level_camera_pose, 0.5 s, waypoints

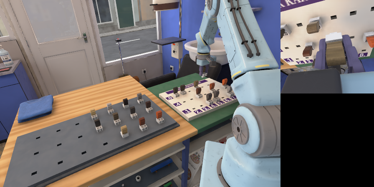R 312 381 866, -1 100 0, 91 0 41, 25. Base. Camera 495, -5 48 88, 99 10 0
R578595467499600500591500541025 B500500500

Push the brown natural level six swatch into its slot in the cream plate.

R579601468499600500590501544000
